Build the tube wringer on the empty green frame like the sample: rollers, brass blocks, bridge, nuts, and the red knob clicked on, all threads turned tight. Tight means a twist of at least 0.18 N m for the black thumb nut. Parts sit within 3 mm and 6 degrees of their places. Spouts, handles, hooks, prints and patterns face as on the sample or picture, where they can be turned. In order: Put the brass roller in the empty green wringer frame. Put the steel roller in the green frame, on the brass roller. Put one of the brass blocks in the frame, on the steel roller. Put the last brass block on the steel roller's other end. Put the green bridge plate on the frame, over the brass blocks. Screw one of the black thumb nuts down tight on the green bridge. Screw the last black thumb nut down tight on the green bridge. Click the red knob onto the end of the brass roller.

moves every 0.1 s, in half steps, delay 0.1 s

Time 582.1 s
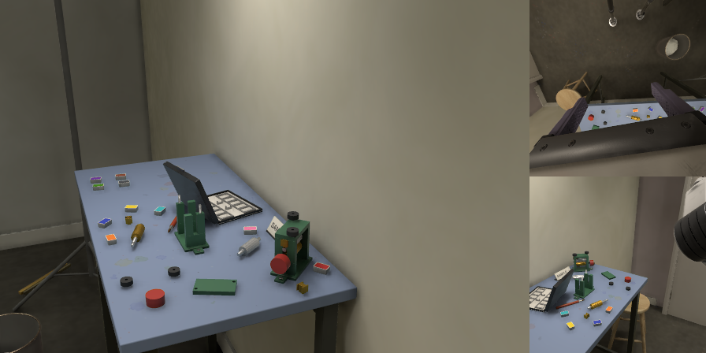C520 R350563486500600500446500584110e314536563

hold
B501499500
B503495500
B505490500
B508484500
B511479500
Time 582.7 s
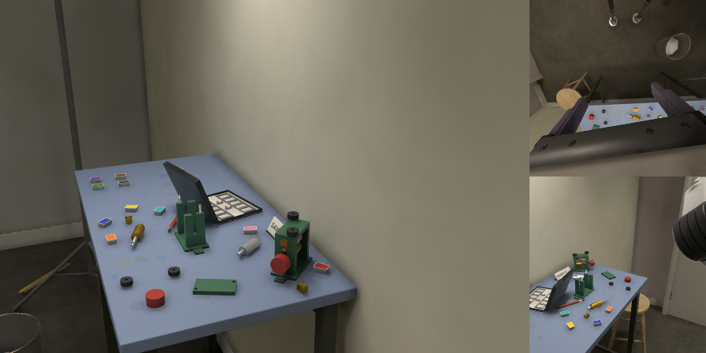C520 R352563485500600500446500584110e317536561

B513474500
B515469500
B517465500
B520462500
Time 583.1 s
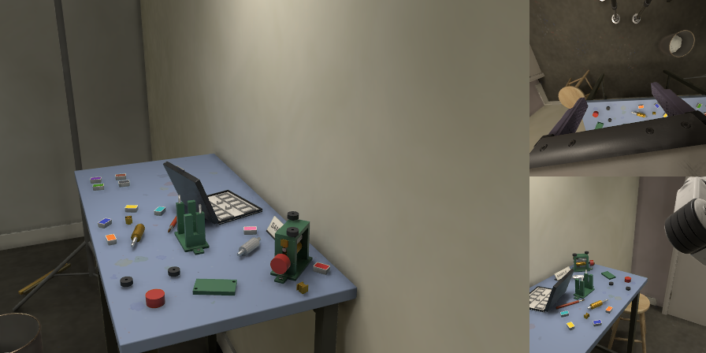C520 R363563479500600500446500584110e329536555

B521460500
B522457500
B523455500
B523454500
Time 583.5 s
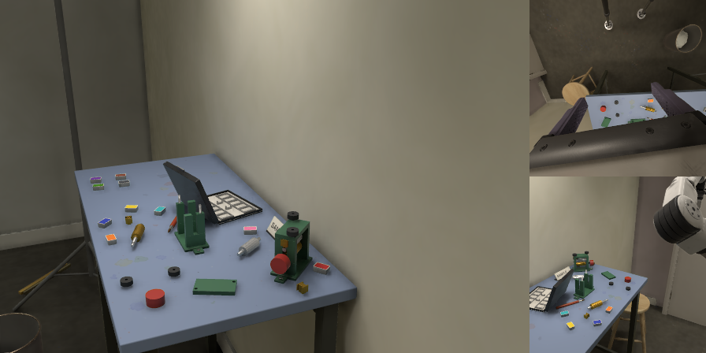C520 R379563470500600500446500584110e345536545

B524453499
B524453499
B524454500
B522456500
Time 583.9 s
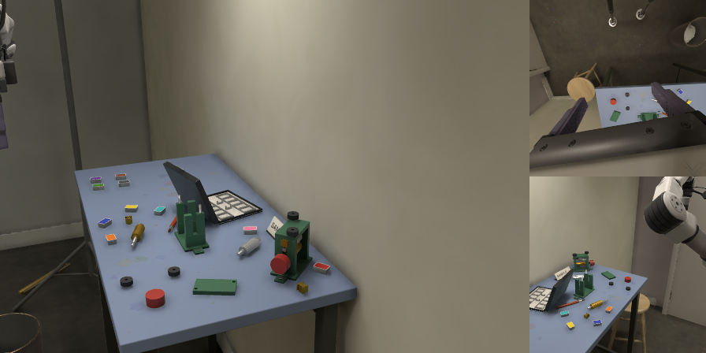C520 R397563459500600500446500584110e364536535

B521458500
B520461500
B519464500
B517467500
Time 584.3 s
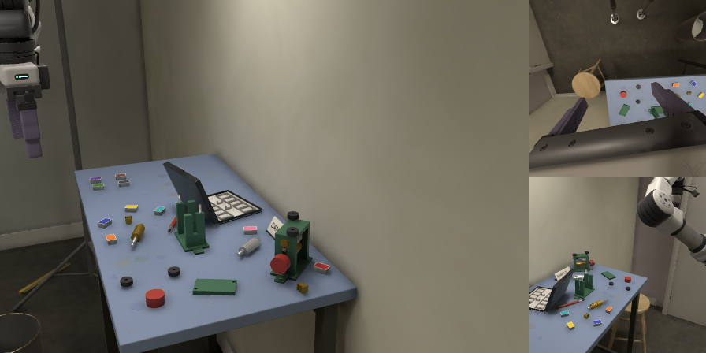C520 R414563449500600500446500584110e379536526

B514471500
B512476500
B509482500
B507487500
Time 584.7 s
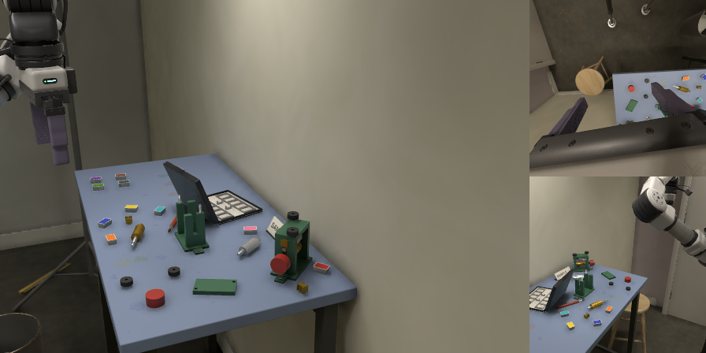C520 R424563443500600500446500584110e389536520

B504492500
hold
hold
hold
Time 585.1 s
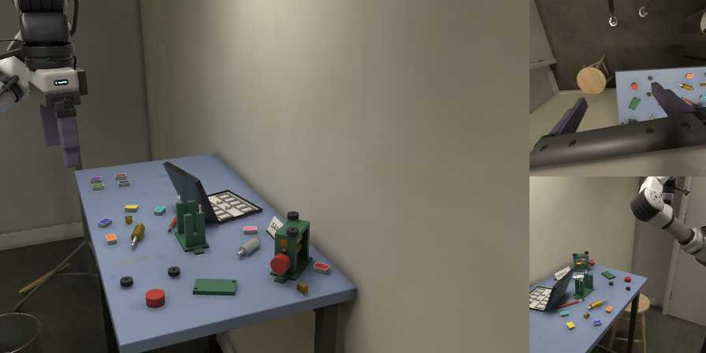C520 R427563441500600500446500584110e391536519

R499516520500494500460
R501534543500488500460
R499550569500480500460
R499558581500476500500
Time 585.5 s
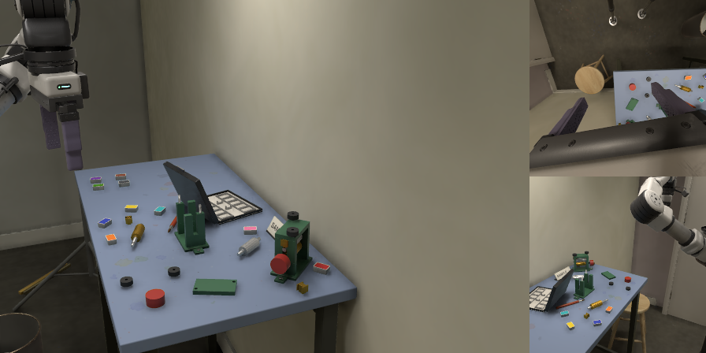C520 R427568447500600500442500581110e387541524

R498566587500474500460
R498570589500474500460
R497570591502474500463e422550542
R497568591502474500500e404522529
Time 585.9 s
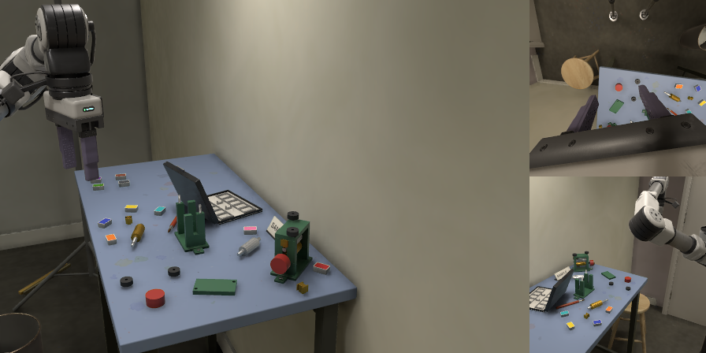C520 R427581464500600499428501570070e373553534

R499568591502474500500e407518521
R497568593500474500500e418532519
R499568591500474500500e421528513
R499568591500472500500e420512505
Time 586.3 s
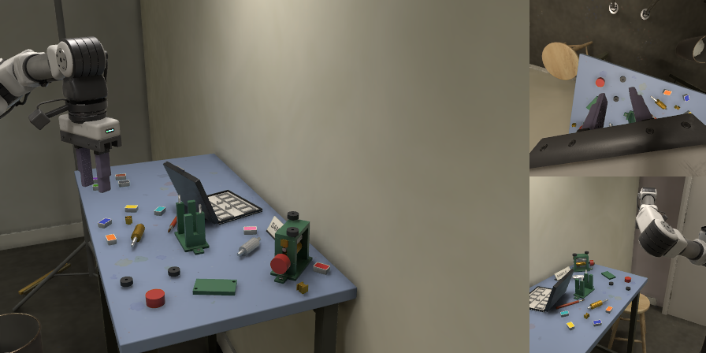C520 R426595483500600499417500555039e355558538

R497568591502472500500e431516503
R497568591502474500500e444530505
R499570591502474500500e452540506
R499568591500474500500e459536503
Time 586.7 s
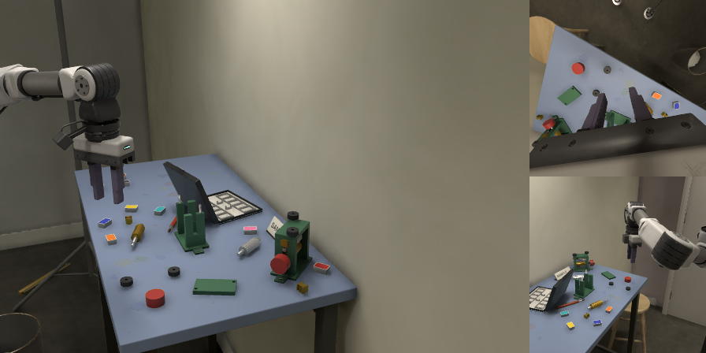C520 R426609501500600500408500539039e343563539

R497570591500474500500e459538503
R497568591502474498500e465540502
R497570591502472498500e471538501
R498568589502474500500
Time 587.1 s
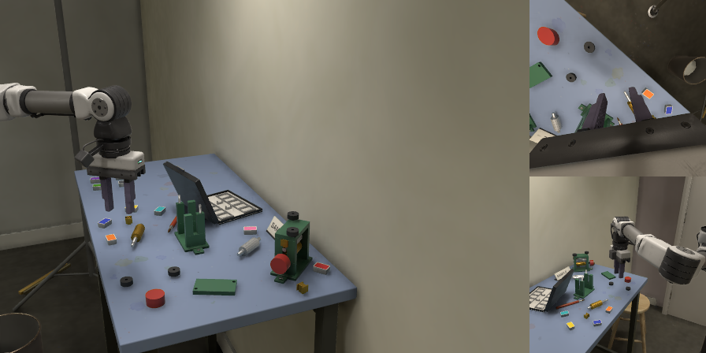C520 R426623519500600500402500521039e337571539

R499562583502476500500
R500556575500478500500
R500548563500480500500
R500540551500484500500
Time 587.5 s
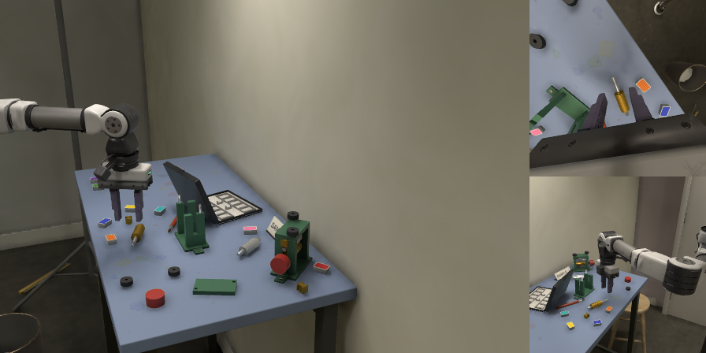C520 R425635535500600499400500504039e335577539

R498528536502490500500
R500518526502494500500
R500510514502496500500
hold
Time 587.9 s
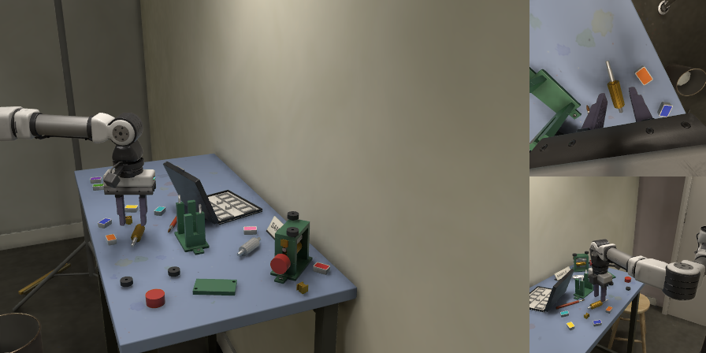C520 R425640543500600500400500498039e335579540

hold
hold
hold
R506512501
R512526502500502498500
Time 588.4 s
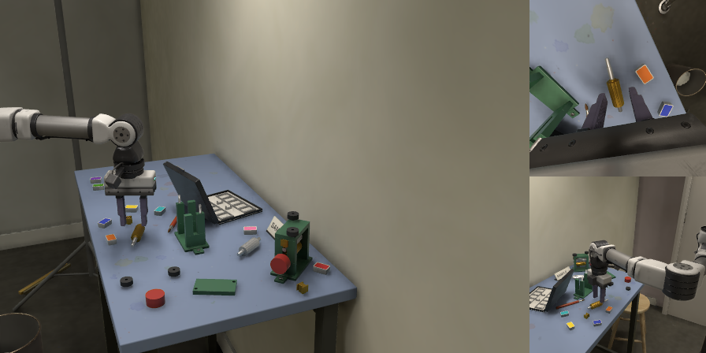C520 R426642543500600500400500497039e335579540

R510534502
R504530501
R500524500
R500520500
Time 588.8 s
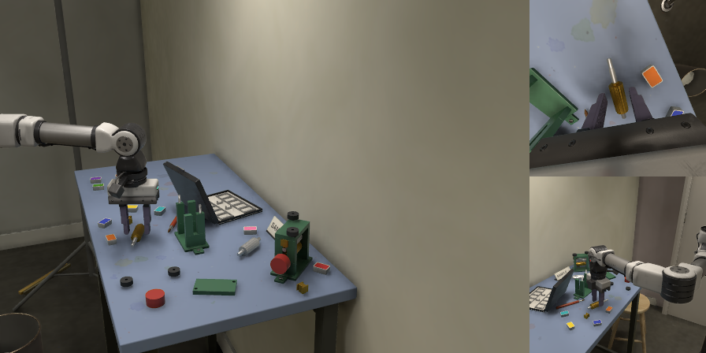C520 R427648543500600500400500498039e336582540

R500514500
R500506500
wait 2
R500500500500500500461
hold
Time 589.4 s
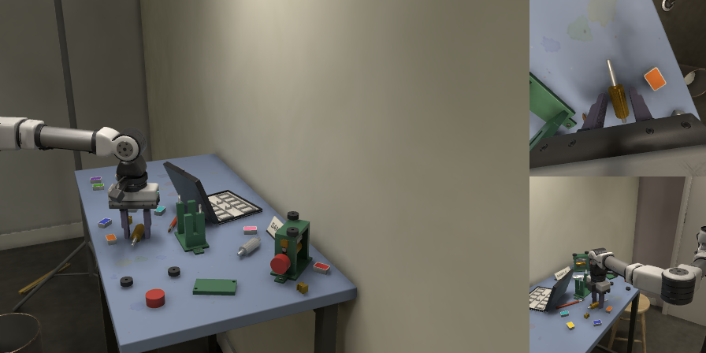C520 R427649543500600500400500498039e336583540

hold
hold
hold
hold
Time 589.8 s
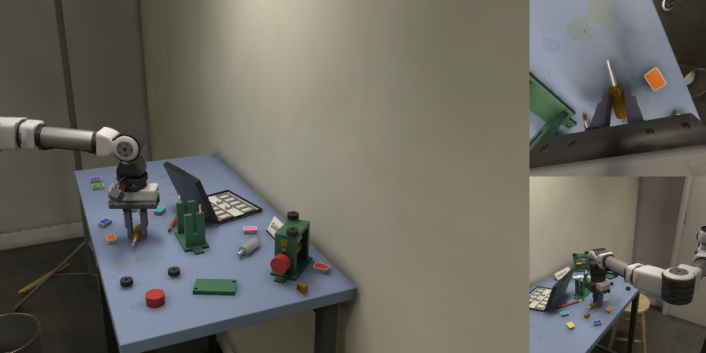C520 R427649543500600500400500498022e336583540

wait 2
R500474500500498500500
R502446500500494500500
R508418499500486500500
R517406497498482500500
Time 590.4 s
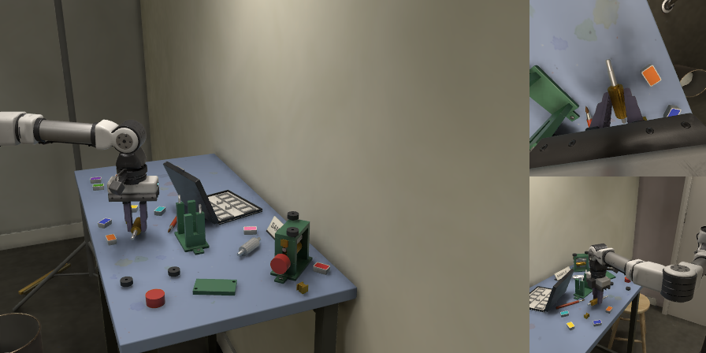C520 R427640543500600500400500493022e336578540

R533404495498480500500
R548410494500480500500
R566426491500480500500
R581444487500480500500
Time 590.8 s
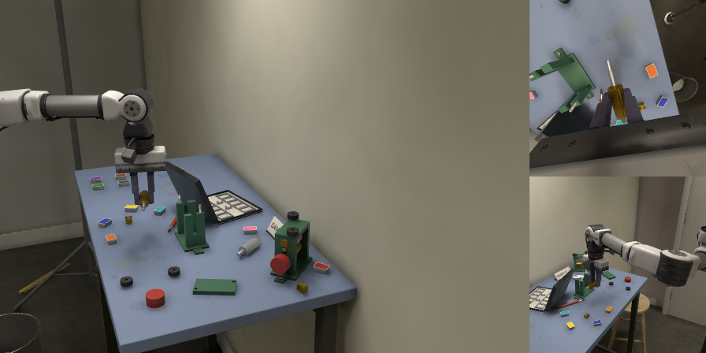C520 R436622542500600500402500480022e345569540

R596466485500480500500
R600480486500480500500
R585496486500482500500
R562506490500486498500
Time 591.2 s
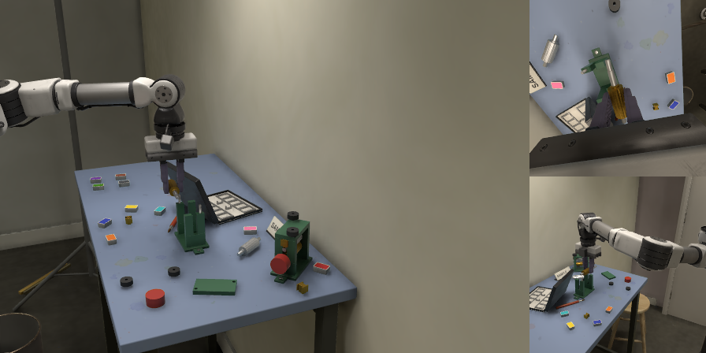C520 R456618538500600499406499465022e364566540

R537514494502490498500
R521514497
R510512500500498500500
R504510501500498500500
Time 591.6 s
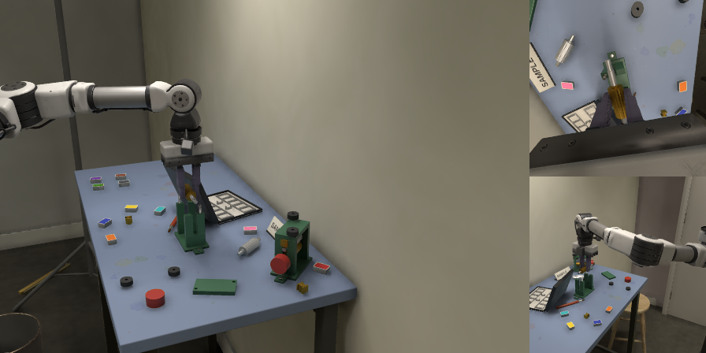C520 R460620538500600499407500462022e370567539

hold
hold
hold
R500508500
R500518500
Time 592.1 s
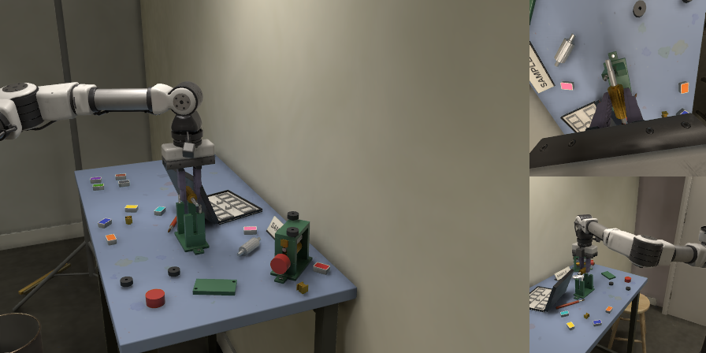C520 R460622538500600500408500461022e370568539

R500528500
R498530500
R498528500
R500526500
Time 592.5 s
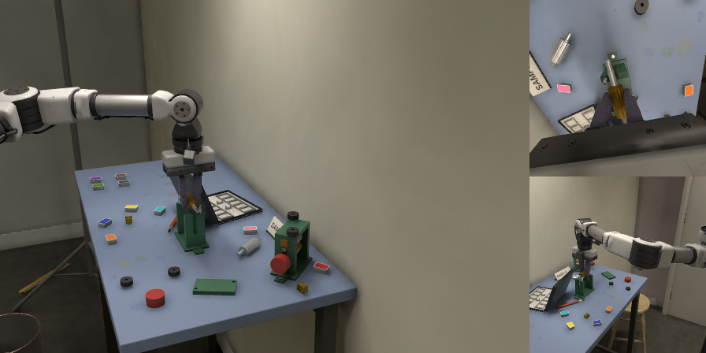C520 R460627538500600499408500461022e369571540

R500534500
R500546498
R500552500
R500548500
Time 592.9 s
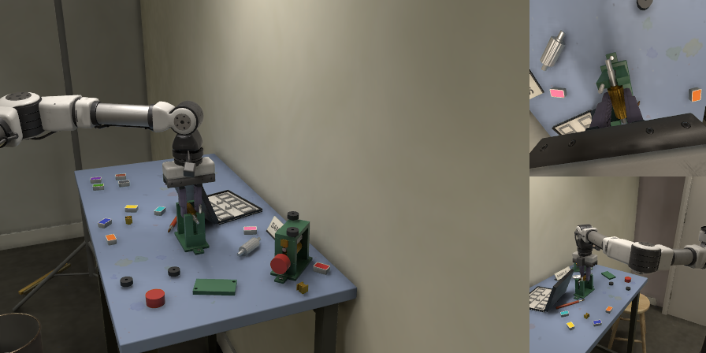C520 R460635538500600499408500461022e370575540

R500532500
R500518500
R500506500
hold
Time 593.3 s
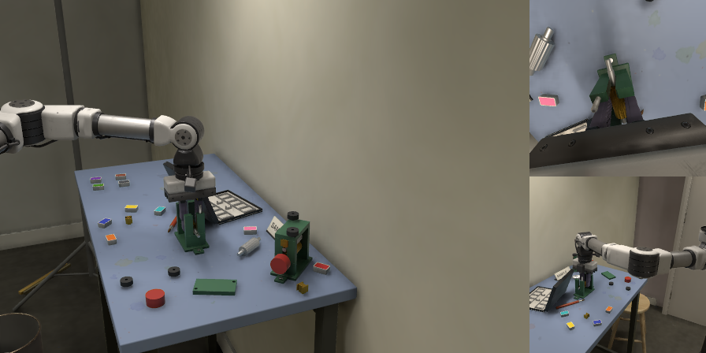C520 R460641538500600499408500461022e370577540

hold
R500500500500500500510
hold
hold
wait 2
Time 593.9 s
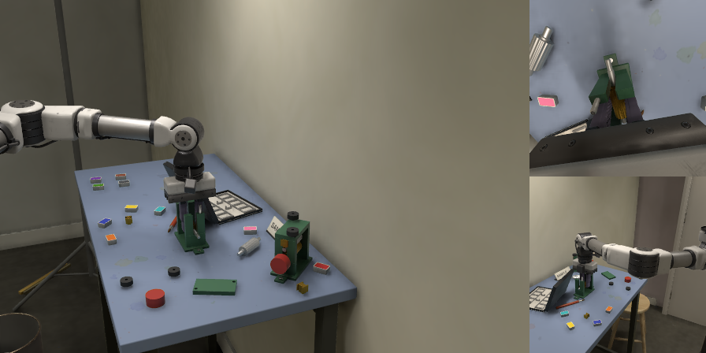C520 R460641538500600500408500461032e370577540

hold
hold
hold
hold
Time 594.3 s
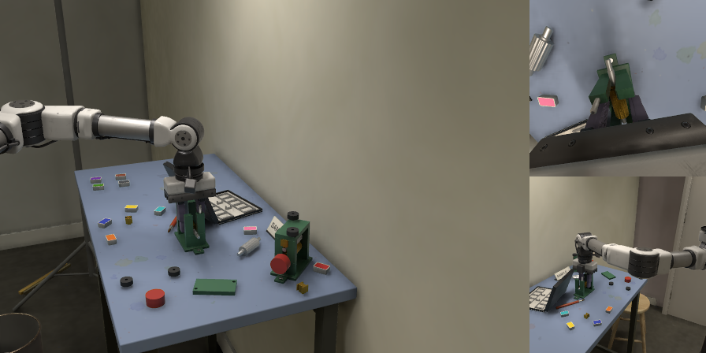C520 R460641538500600500408500461032e370577540

hold
R500486500
R500472500
R500454500e496486499
R500448500
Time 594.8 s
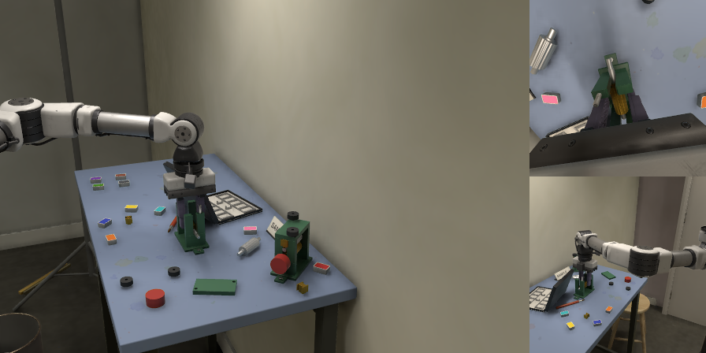C520 R460636538501600500408500461032e370575540

R500444500
R502442500500502500500
R512442500500512500500
R526446500500524500500
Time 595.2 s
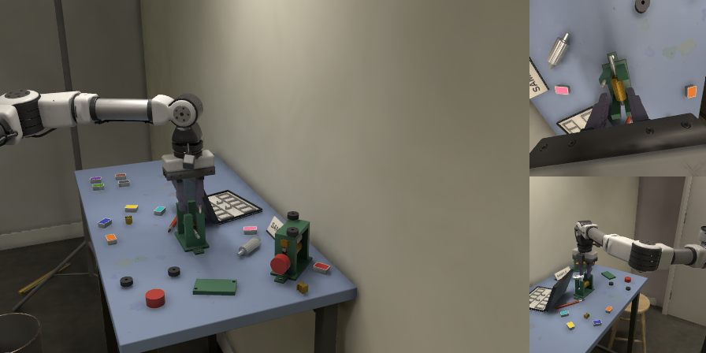C520 R461625538501600500407501464032e370570540

R549456498500534500500
R570468495500540500507
R581482487500542500500
R582494479500542500500
